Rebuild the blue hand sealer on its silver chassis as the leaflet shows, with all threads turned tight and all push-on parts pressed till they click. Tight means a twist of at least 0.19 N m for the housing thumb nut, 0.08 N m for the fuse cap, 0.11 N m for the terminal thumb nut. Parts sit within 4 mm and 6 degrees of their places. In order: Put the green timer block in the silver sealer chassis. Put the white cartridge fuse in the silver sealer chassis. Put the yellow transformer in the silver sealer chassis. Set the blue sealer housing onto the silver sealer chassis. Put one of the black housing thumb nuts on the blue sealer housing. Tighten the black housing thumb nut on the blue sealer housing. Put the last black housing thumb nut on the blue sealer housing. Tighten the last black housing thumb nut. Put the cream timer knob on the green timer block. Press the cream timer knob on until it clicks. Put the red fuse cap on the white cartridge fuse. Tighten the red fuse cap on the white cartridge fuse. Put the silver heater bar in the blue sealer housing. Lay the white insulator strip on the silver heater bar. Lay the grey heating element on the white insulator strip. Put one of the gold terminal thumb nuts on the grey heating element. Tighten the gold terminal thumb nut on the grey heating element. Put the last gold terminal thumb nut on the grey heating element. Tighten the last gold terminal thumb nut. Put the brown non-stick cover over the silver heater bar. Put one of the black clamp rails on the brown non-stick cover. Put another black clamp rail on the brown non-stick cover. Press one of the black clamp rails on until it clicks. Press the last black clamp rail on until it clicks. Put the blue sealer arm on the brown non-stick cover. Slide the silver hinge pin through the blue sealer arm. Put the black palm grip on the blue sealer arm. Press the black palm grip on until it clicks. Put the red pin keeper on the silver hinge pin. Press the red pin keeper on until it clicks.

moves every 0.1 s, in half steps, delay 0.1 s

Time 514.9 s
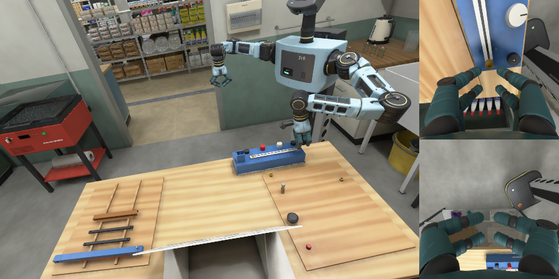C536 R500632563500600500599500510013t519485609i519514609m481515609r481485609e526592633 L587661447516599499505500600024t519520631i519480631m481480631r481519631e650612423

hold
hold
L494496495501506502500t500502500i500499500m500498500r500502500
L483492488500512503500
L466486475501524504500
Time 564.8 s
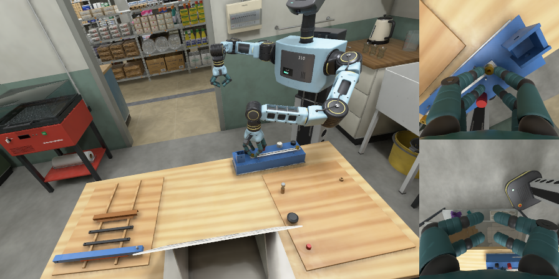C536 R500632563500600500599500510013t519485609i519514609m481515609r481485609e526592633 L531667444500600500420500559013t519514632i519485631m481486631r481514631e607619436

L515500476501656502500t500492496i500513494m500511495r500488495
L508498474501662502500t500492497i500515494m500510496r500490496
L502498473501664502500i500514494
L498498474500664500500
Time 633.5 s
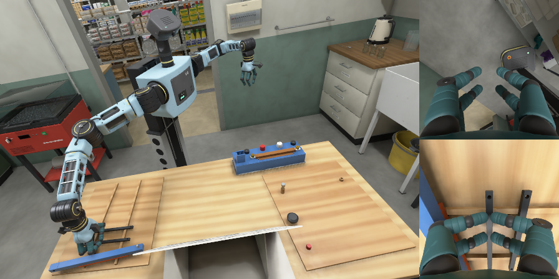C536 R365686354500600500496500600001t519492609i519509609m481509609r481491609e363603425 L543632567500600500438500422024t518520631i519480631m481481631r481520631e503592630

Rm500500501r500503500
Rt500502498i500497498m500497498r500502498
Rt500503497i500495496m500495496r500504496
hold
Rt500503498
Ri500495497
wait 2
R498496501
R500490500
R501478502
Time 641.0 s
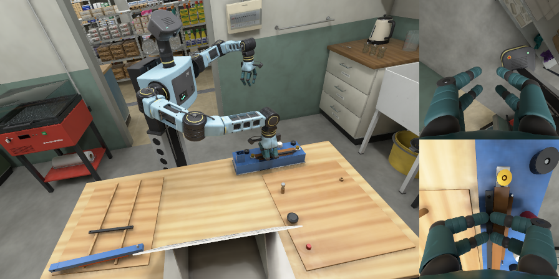C536 R546673438501600500487500599000t519492609i519509609m481508609r481492609e471607422 L543632567500600500438500422024t518520631i519480631m481481631r481520631e502592630

hold
hold
Rt500503498i500496498m500497498r500503498
Rt500501499i500499499m500499499r500501499
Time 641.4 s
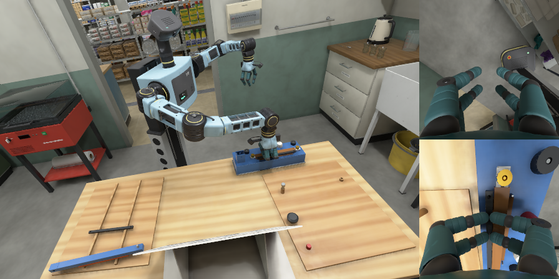C536 R546673438501600500487500599000t519492609i519509609m481508609r481492609e471607422 L543632567500600500438500422024t518520631i519480631m481481631r481520631e502592630

Rt500499500i500501500m500501500r500499500
Rt500497500i500504500m500504500r500497500
R497498500t500494500i500506500m500506500r500494500
R497496500t500490500i500512501m500512500r500490500
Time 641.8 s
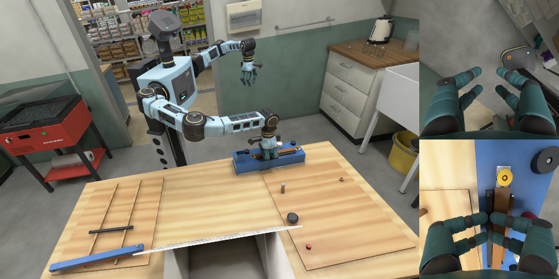C536 R546673438501600500487500599004t519490609i519510608m481510609r481490609e471607422 L543632567500600500438500422024t518520631i519480631m481481631r481520631e502592630

R502492503501500502500i500513501m500512501
R508490507504500502500i500511501
R517490512506500501500i500505500m500502500
R525494516508502501500i500498500m500499500
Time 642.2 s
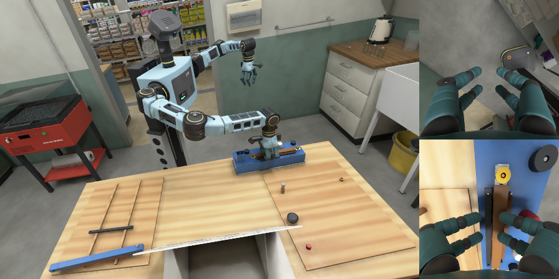C536 R547672439500600501487499599025t519481609i519523609m481521609r481482609e472607422 L543632567500600500438500422024t518520631i519480631m481481631r481520631e502592630

R533496520508502501500m500498500
R533498520510502503500
R530500520508500501500i500498500
R522502516506500501500
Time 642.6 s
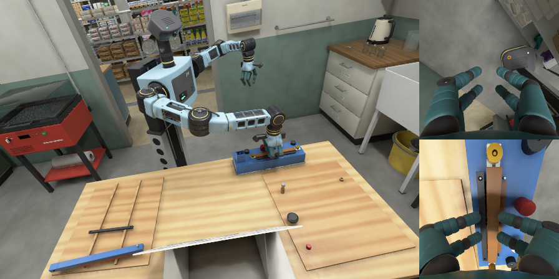C536 R552672442499600506488494599023t519481609i519520609m481520609r481481609e476607429 L543632567500600500438500422024t518520631i519480631m481481631r481520631e502592630

R513506510504500499500
R506508505
R501508502
hold
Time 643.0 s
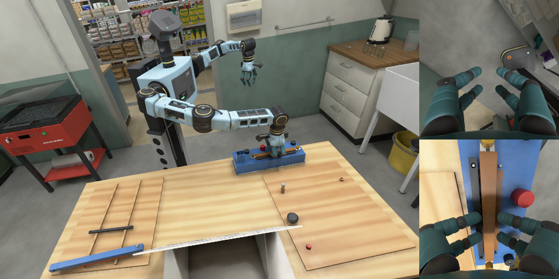C536 R555673444499600509488491599022t519481609i519519609m481519609r481481609e479607434 L543632567500600500438500422024t518520631i519480631m481481631r481520631e502592630

R497504500
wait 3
R496496498
R496490498r500499500
R496476498
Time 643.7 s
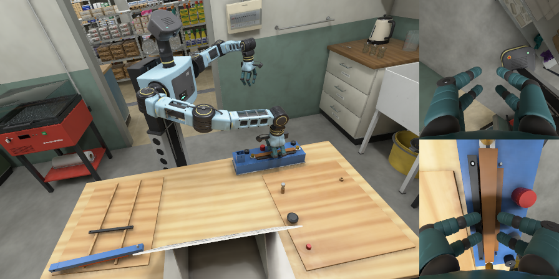C536 R555673444499600509488491599022t519481609i519519609m481519609r481481609e479608435 L543632567500600500438500422024t518520631i519480631m481481631r481520631e502592630

R497464500
R496458501
R496464501
R494474499
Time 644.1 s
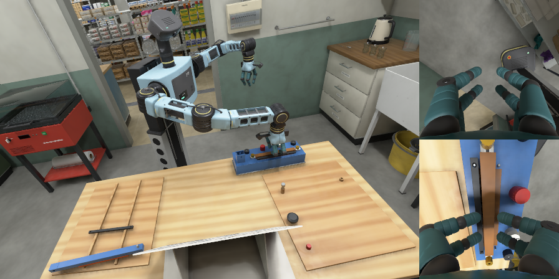C536 R555669444499600509488491599022t519481609i519519609m481519609r481481609e479606434 L543632567500600500438500422024t518520631i519480631m481481631r481520631e502592630

hold
hold
hold
hold
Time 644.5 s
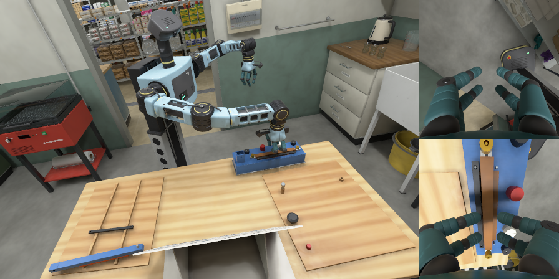C536 R555666444499600509488491599022t519481609i519519609m481519609r481480609e479604433 L543632567500600500438500422024t518520631i519480631m481481631r481520631e502592630

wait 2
R488498494t500501499i500498499m500497499r500502499
R478498487t500505497i500492495m500491495r500509495
R458496474t500502499i500496498m500496498r500504498
R439494463500500500500t500506497i500491495m500491495r500509495
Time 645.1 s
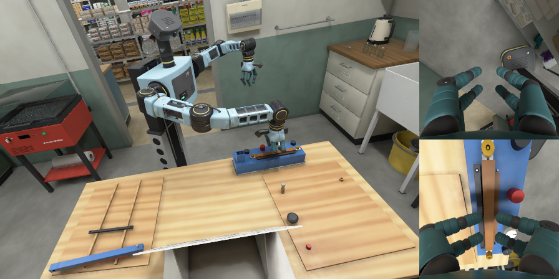C536 R553666443499600509488491599015t519484607i519515607m481515607r481485607e478604431 L543632567500600500438500422024t518520631i519480631m481481631r481520631e502592630

R417492447498502501500t500499502i500502503m500503503r500498503
R401490435
R386488426498502501500
R377488420
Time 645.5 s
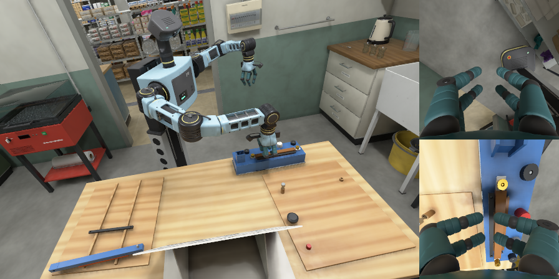C536 R542665435500600507489493599015t519484608i519515608m481515608r481485608e468605418 L543632567500600500438500422024t518520631i519480631m481481631r481520631e502592630

R371488419
R371488419500502503500r500499500
R370488420
R369488423498502501500
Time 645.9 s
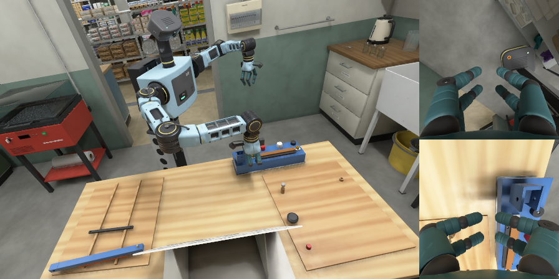C536 R523663423500600507490493599016t519483609i519516609m481517609r481484609e450604404 L543632567500600500438500422024t518520631i519480631m481481631r481520631e502592630

R366488426
R366490428
R363492431500502503500
R364494432
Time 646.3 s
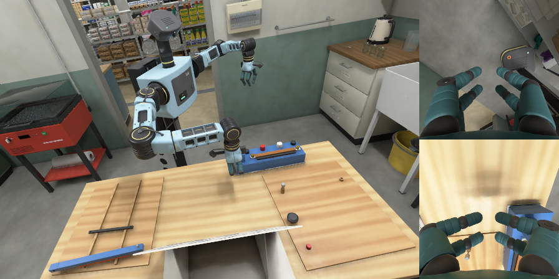C536 R503661411501600506491494599016t519483609i519516609m481517609r481483609e429602397 L543632567500600500438500422024t518520631i519480631m481481631r481520631e502592630

R365496434497502502500
R363498435
R362498436
R361498439
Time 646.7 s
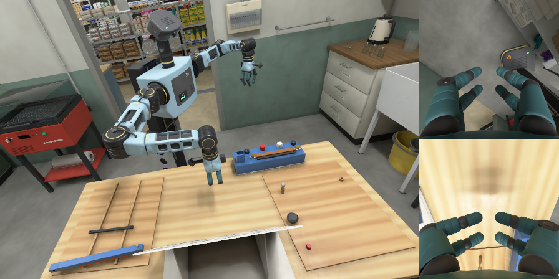C536 R482661400500600505492495600016t519483609i519516609m481517609r481483609e408598396 L543632567500600500438500422024t518520631i519480631m481481631r481520631e503592630

R361500442500502503500
R359500446498502501500
R357500447e393468558
R357500450498502501500e397474566
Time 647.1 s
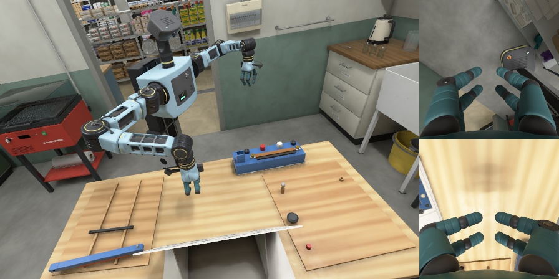C536 R461661391500600504492496600016t519483609i519516609m481517609r481483609e389592402 L543632567500600500438500422024t518520631i519480631m481481631r481520631e503592630

R358504452e412474566
R361510455498502501500e419478569
R362518456
R366522458497502502500
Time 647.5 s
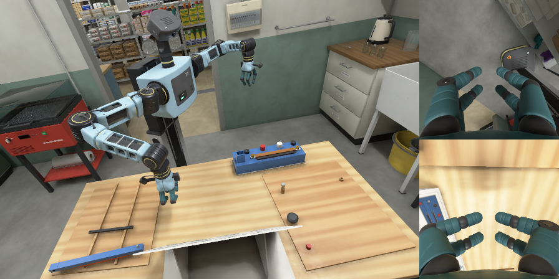C536 R439662383500600504493497600016t519483609i519516609m481517609r481483609e374588412 L543632567500600500438500422024t518520631i519480631m481481631r481520631e503592630

R368528462
R372530466
R377530470497502500500
R381530475e468494547
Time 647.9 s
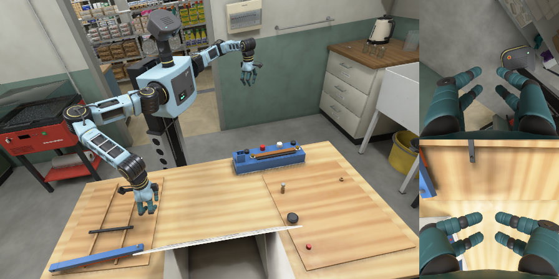C536 R419666377500600503494497600017t519483609i519516609m481517609r481483609e365585421 L543632567500600500438500422024t518520631i519480631m481481631r481520631e503592630

R384530475e473500540
R386530478497502502500e478502534
R386530478e482506529
R386530478
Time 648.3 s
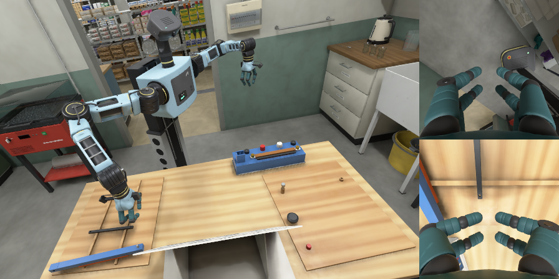C536 R401671373500600502495498600017t519483609i519516609m481517609r481483609e361584428 L543632567500600500438500422024t518520631i519480631m481481631r481520631e503592630

R389530479
R392528479497502500500
R404526482
R418520484
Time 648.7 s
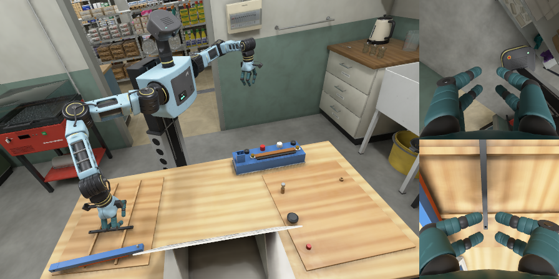C536 R384676369500600501495499600017t519483609i519516609m481517609r481483609e359586431 L543632567500600500438500422024t518520631i519480631m481481631r481520631e503592630

R439516489
R458510491e496512505
R475506496
hold
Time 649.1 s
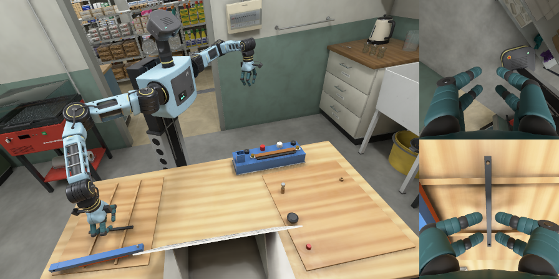C536 R374679367501600500496500600017t519483609i519516609m481517609r481483609e358587432 L543632567500600500438500422024t518520631i519480631m481481631r481520631e503592630

R496500501498500501500
hold
hold
hold
